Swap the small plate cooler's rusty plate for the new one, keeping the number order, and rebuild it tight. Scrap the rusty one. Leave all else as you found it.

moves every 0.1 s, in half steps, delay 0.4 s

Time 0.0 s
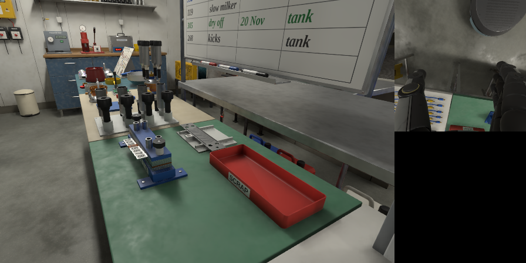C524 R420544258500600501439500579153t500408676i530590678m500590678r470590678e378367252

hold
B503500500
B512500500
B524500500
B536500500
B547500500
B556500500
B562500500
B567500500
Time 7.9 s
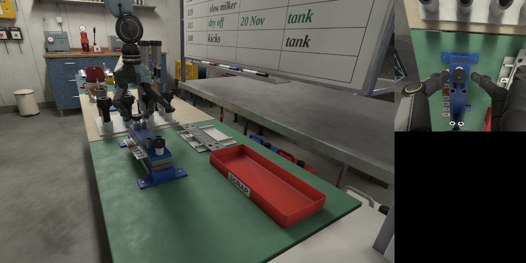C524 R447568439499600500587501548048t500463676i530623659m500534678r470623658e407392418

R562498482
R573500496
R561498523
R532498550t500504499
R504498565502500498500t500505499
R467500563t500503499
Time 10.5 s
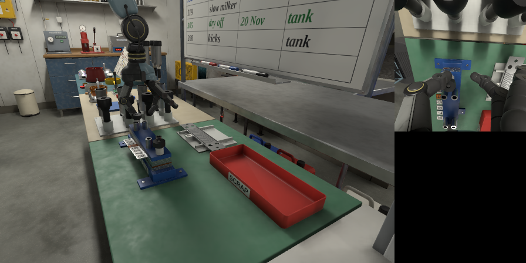C524 R449567447500600501587500549042t500469675i530623659m500534678r470623658e404394421

R536498541t500505499e490526521
R509496557t500505499
R479498562t500505499
R449498548
R433500521
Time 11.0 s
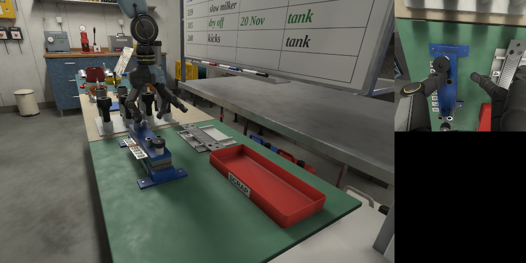C524 R460567438499600501587500549053t500458677i530623659m500534678r470623658e413394415

R441502483t500493501
R460502450t500491502
R493502434t500491502
R525502429t500493501
R553500453
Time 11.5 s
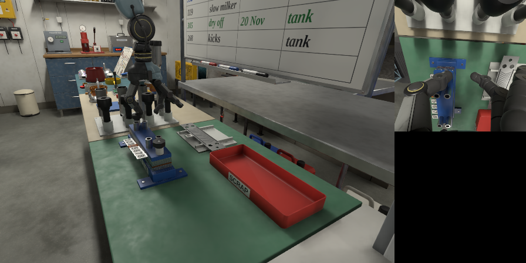C524 R454567449500600501587500549041t500470674i530623659m500534678r470623658e405396421

R562500484t500503500
R550498523t500504500
R529498549t500505500
R498498562t500505499
R467498565t500505499
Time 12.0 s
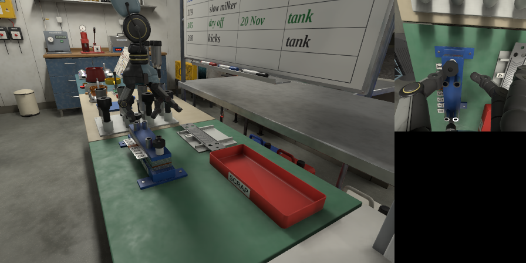C524 R455567436500600501587500549054t500457676i530623659m500534678r470623658e410392415

R441500540
R432502507t500495501
R447502467t500493502e484478500
R468504442t500490502
R503502432t500491502
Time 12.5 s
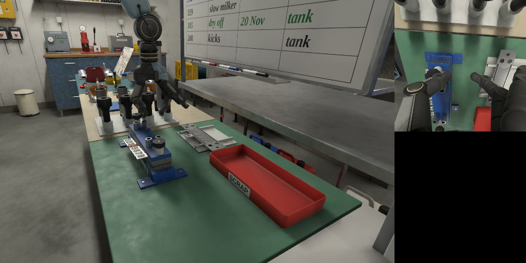C524 R458566448499600500587500549042t500469675i530623659m500534678r470623658e409396419

R538502432t500494501
R559500462
R561500497t500503499
R542498533t500504499
R521498555t500505499
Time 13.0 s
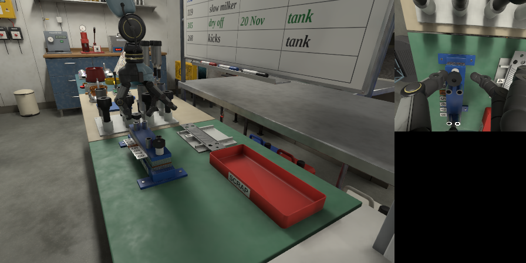C524 R450567440500600501587500549053t500458677i530623659m500534678r470623658e406392419

R488498564t500506499
R454500560t500503500
R433502530
R433502493t500494502
R455502457t500492502
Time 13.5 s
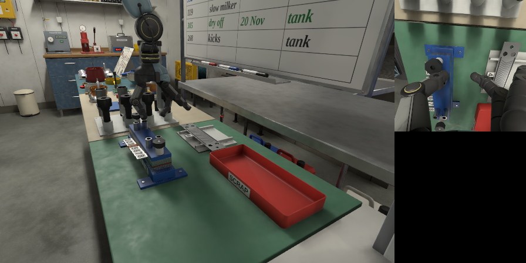C524 R462566443499600501587500550047t500464675i530623659m500534678r470623658e411396417

R482502437t500491502
R517502431t500492501
R546500440t500497500
R560500474
R554500512t500504499
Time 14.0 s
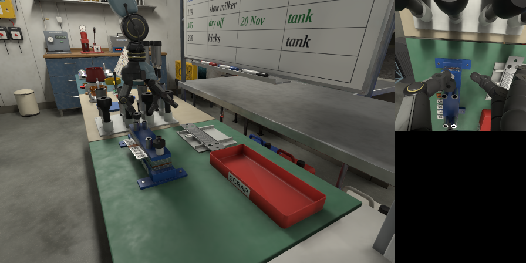C524 R448566446499600501587500549046t500465676i530623659m500534678r470623658e404393421

R534500542t500504499
R511498559t500505499e472524531
R477498561t500504500
R447502549
R433502513
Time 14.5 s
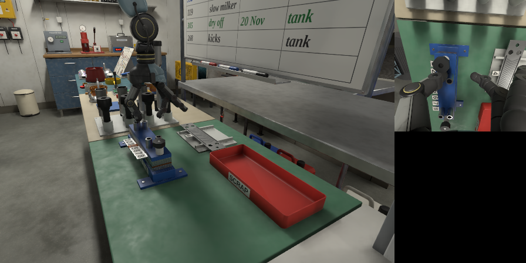C524 R460567438499600500587500549052t500459676i530623659m500534678r470623658e412393415

R437502477t500493502
R455496445t500493501
R469494427t500493501
R487494443t500499500i500502498m500497500
Rm500494501
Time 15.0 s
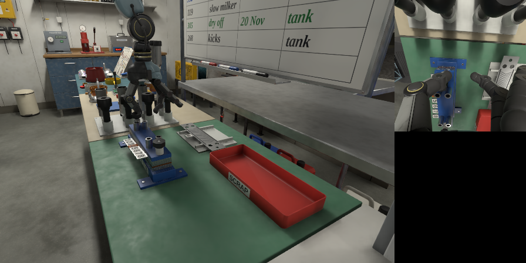C524 R454566449499600500587500549043t500468675i530623659m500534678r470623658e405396421

Rm500491501
Rm500489500
Rt500504499i500502498m500497499r500501499
Rt500509498i500499500m500493497r500499501
Rt500512498i500496503m500487495r500495504
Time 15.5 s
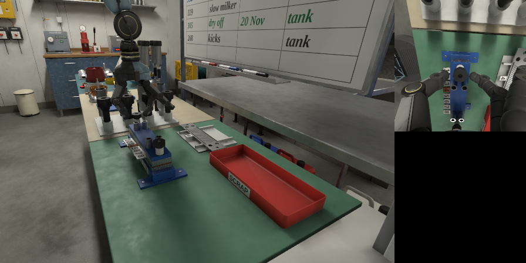C524 R447565438500600501587500549046t500462676i530622659m500532678r470623658e407389416

Rt500512497i500493505m500485494r500492507
Rt500510498i500494504m500484495r500492506
Ri500497502m500484495r500492506
Rt500509498i500499500r500492505
Rm500483495r500492505
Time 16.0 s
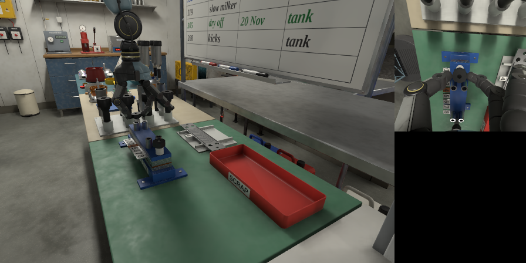C524 R447565438500600501587500549032t500470675i530615665m500524677r470619662e406389416

Rr500492505
Ri500504497r500492504
hold
R500490498m500483494r500495502
R500474498r500494503
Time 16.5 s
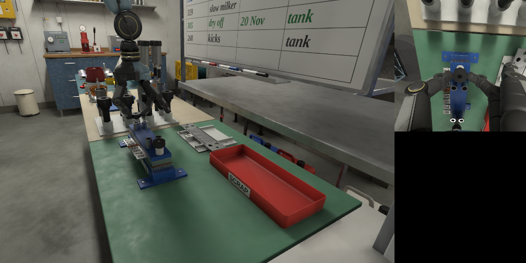C524 R447565438500600501587500549031t500471675i530603673m500524677r470607670e406389416

R502466491
R510470479
R526484453
R542500425
R549514415
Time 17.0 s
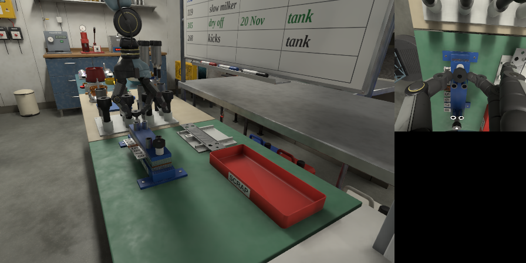C524 R447562438500600501587500549030t500471675i530602674m500524678r470597675e406387416

R542524425
R529536448
R515550474
R504552491
R500538500
